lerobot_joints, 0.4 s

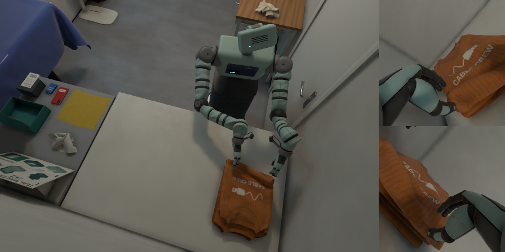R joints 79 14 -41 76 35 -96 87, 690 27 108, 34 0 -94, 94 -2 34, 36, tips 13 15 104, 18 63 105, 3 63 105. L joints 78 16 14 72 47 -116 35, 718 209 183, 8 -1 -100, -99 14 -8, 35, tips 13 -15 105, 18 -63 105, 3 -63 106. Torso joints 158. Base. Camera 1067 -180 1315, -41 -6 -91, -17 99 1
{"right_j1.pos": 79.0, "right_j2.pos": 14.0, "right_j3.pos": -41.1, "right_j4.pos": 75.5, "right_j5.pos": 35.4, "right_j6.pos": -96.2, "right_j7.pos": 86.5, "right_grip.pos": 44, "right_thumb_x.pos": 13.1, "right_thumb_y.pos": 15.1, "right_thumb_z.pos": 104.1, "right_index_x.pos": 17.7, "right_index_y.pos": 63.3, "right_index_z.pos": 105.1, "right_middle_x.pos": 3.4, "right_middle_y.pos": 63.3, "right_middle_z.pos": 105.2, "left_j1.pos": 78.1, "left_j2.pos": 15.6, "left_j3.pos": 14.3, "left_j4.pos": 72.1, "left_j5.pos": 47.0, "left_j6.pos": -116.2, "left_j7.pos": 35.0, "left_grip.pos": 43, "left_thumb_x.pos": 12.6, "left_thumb_y.pos": -15.4, "left_thumb_z.pos": 104.6, "left_index_x.pos": 17.6, "left_index_y.pos": -62.9, "left_index_z.pos": 105.2, "left_middle_x.pos": 3.2, "left_middle_y.pos": -62.9, "left_middle_z.pos": 105.6, "t1.pos": 157.6, "forward.pos": 0.0, "left.pos": 0.0, "turn_left.pos": 0.0}

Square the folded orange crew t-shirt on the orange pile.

{"right_j1.pos": 83.1, "right_j2.pos": 12.9, "right_j3.pos": -36.5, "right_j4.pos": 71.5, "right_j5.pos": 42.4, "right_j6.pos": -100.9, "right_j7.pos": 83.5, "right_grip.pos": 44, "right_thumb_x.pos": 13.1, "right_thumb_y.pos": 15.2, "right_thumb_z.pos": 104.0, "right_index_x.pos": 17.7, "right_index_y.pos": 63.6, "right_index_z.pos": 105.1, "right_middle_x.pos": 3.4, "right_middle_y.pos": 63.3, "right_middle_z.pos": 105.3, "left_j1.pos": 78.9, "left_j2.pos": 16.1, "left_j3.pos": 13.8, "left_j4.pos": 70.0, "left_j5.pos": 46.5, "left_j6.pos": -114.3, "left_j7.pos": 34.2, "left_grip.pos": 43, "left_thumb_x.pos": 12.8, "left_thumb_y.pos": -15.1, "left_thumb_z.pos": 104.6, "left_index_x.pos": 17.6, "left_index_y.pos": -62.4, "left_index_z.pos": 105.1, "left_middle_x.pos": 3.3, "left_middle_y.pos": -62.5, "left_middle_z.pos": 105.5, "t1.pos": 157.4, "forward.pos": 0.0, "left.pos": 0.0, "turn_left.pos": 0.0}
